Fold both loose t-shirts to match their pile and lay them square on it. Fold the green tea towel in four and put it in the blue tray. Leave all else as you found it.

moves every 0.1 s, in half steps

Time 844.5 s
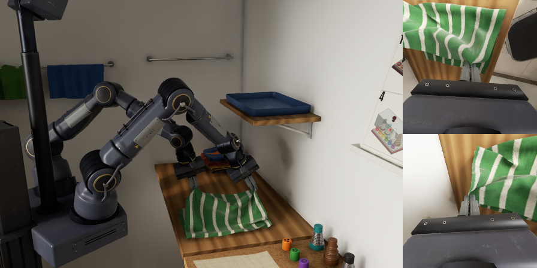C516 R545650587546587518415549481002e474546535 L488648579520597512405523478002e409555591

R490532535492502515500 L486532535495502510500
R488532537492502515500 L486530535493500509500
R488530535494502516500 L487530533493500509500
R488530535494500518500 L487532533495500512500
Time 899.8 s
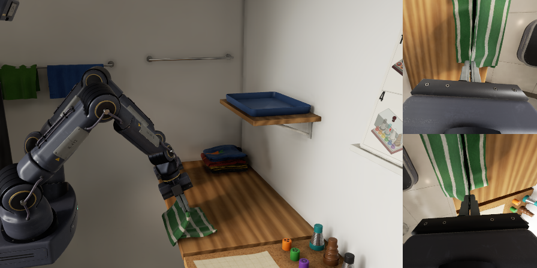C516 R481656554535594501592466521002e422546509 L472656596536593492408534480003e397542596

R526524505499500514500 L523524506503498514500e538536478
R524524504499500512500 L524524504503498514500e536538479
R521524506499500512500 L523524506503498514500
R521524506499500514500 L522522504503498512500
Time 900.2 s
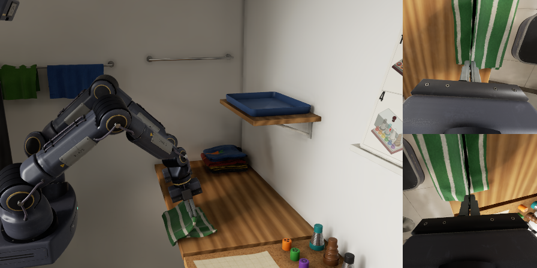C516 R487661555525597500595476521002e430555509 L477661597526596494405524479003e405549591

R521522506499498512500 L520522504503498512500
R516516504499498510500 L516518504501500510500
R510512501499500508500 L510512503501500508500
R504506500 L504504502
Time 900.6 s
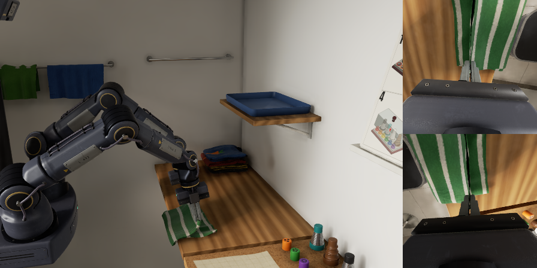C516 R490665556518598499596483522002e435562509 L481665598519598495404517478003e410556590

L500500500
hold
hold
R502500500500500502500 L502502500500500502500
R506504503500500504500 L504504500499500506500
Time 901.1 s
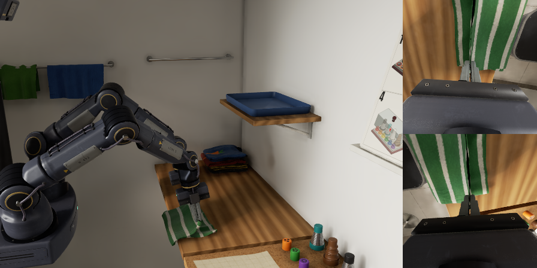C516 R491665556517598499596483522002e436563509 L481665598518598495404517478003e411557589

R510508503499500508500 L508510503501500508500
R512510503497500510500 L510512503501500510500
R514512501499500512500 L512514503501500512500
R514514503499500512500 L512514503501498514500
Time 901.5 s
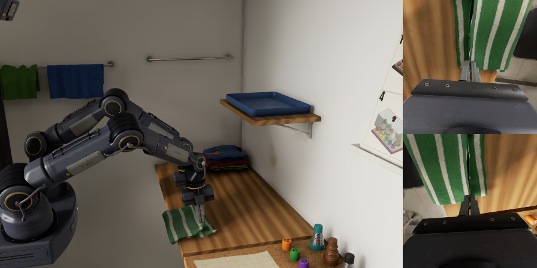C516 R494668557510599498597490522002e439569510 L484668599511599496403510478003e415563589

R514514503499500512500 L512516503501500514500
R514512505499500514500 L510516505499500514500
R514512503499500514500 L510514503499500514500
R512514503499500514500 L508512503499500512500
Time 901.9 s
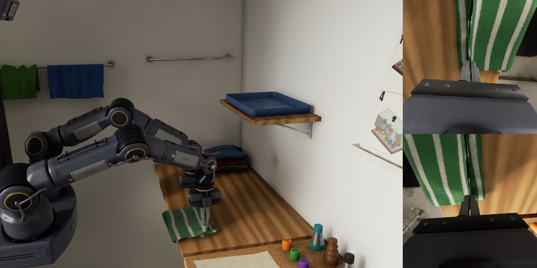C516 R497671557500600497598500522002e442579513 L487671600500600495402499478003e419573590

R508510503501500512500 L506510503499500510500
R504506502501500508500 L502508502499500508500
hold
hold
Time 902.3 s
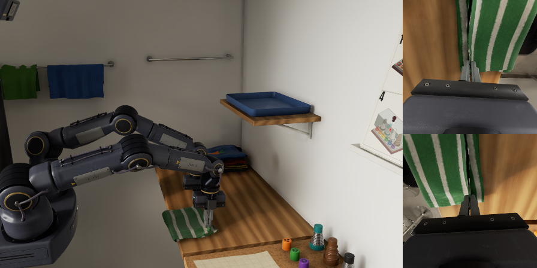C516 R499673558494600497597507522002e443586516 L488673600494600495403493478003e422579592

hold
L498498500
R498498500500500500510 L500498500500500500510
R502498500500500500507 L502498500500500500507
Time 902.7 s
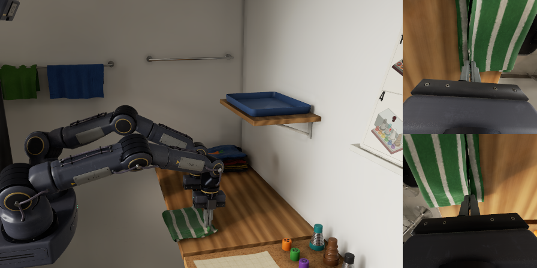C516 R499673558494600497597507522002e443586516 L488673600494600495403493478003e422579592

R508498501500500500522 L506498503500500500522
R510498503 L510498503
R510494503500500500525 L512494503500500500529
R508486503500500496500 L510486503500500496500
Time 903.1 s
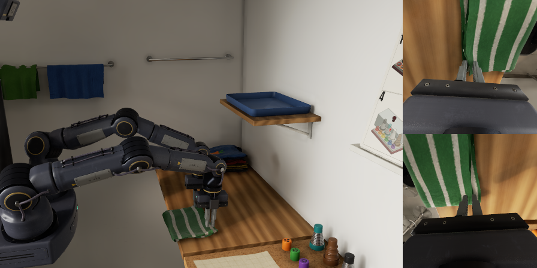C516 R501673559494600497597507522010e443589518 L490673601494600495403493478013e422582593

R504480500501500492536 L506480503503500492525
R502472498501500488500 L502472500503500490500
R500468498501500488514 L500466500501500488500
R496468500501500488500 L498466500501500486500
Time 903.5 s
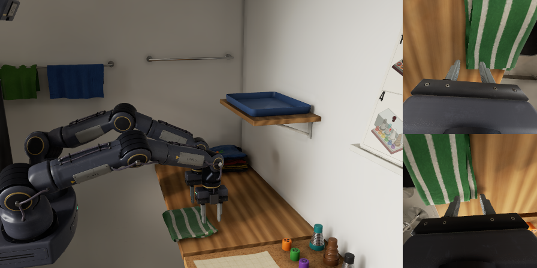C516 R502667559501600498597500522047e442582515 L492668601501600496402500478045e420575592

R490472499501500486500 L492472499501500486500
R486474497501500486500 L488472497501500488500e481460488
R482474494501500488500 L484472498499500488504e479460490
R480476494499500488500 L482474498499500488500
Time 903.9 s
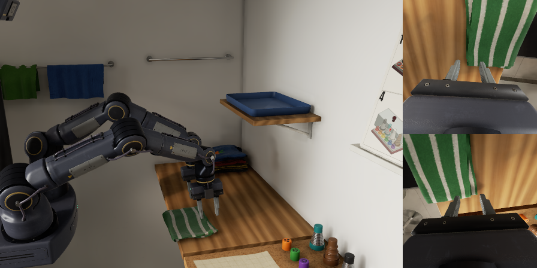C516 R500662558510599499597490522047e439571512 L490662601511599497403510478045e416565590

R479478494499500488503 L480478498501500488500
R480482494501500490500 L482482496501500490500
R486488495501502494500 L486486497501500494500
R492494497 L492492499
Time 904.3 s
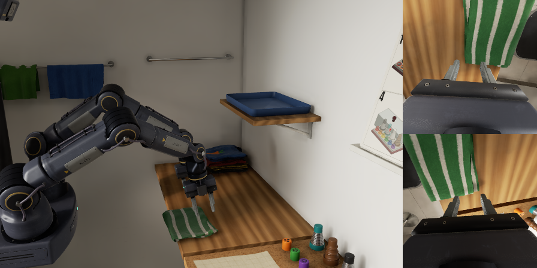C516 R497658557517598499596483522050e436563510 L487658600517598497404516478049e411558589

hold
hold
hold
hold
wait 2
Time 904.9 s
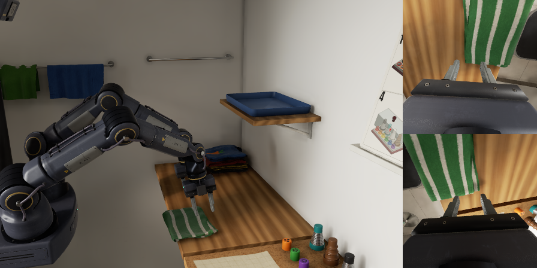C516 R496658557518598499596483521050e435563509 L486658600518598497404517478049e411557589

R490498499501500494500 L490498497499500494500
R480498498501500488500 L482498494499502488500
R470496495504500480500 L473496491500502480500
R465498492504500476500 L465498490500502476500
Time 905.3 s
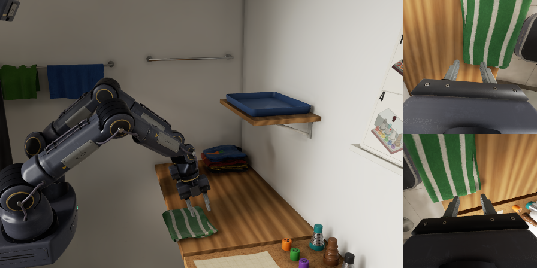C516 R492658556528596501594472521050e432558509 L482658599529596497406527479049e407552589

R460498494505500474500 L461498488501502474500
R458500494505500474500 L461500488501502472500
R458500494505500474500 L461500490501502472500
R458500494505500474500 L461498490501502474500
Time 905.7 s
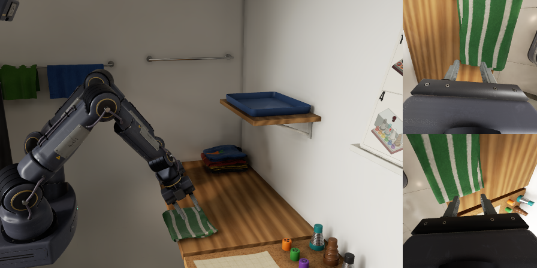C516 R484658554546588504586454520050e422547515 L474658596547588497413546481049e400544594

R468498497504502478500 L471498493500502478500
R476498498504502484500e449488571 L478498496500502484500
R482498496501502486500e455496564 L482498494501502486500
R480500494501502486500 L483498492501502486500
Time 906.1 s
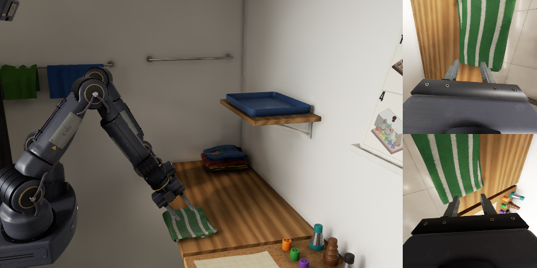C516 R479658554557582506580443518050e409543531 L469658595558581497420557483049e397542602

R471504489502502484500 L475500493502500482500
R465504490504500480500 L467502493504498478503e503508534
R465502492507500475500 L463506486507498475500e512516523
R458508496509500471503 L459510486507498475500e523524506
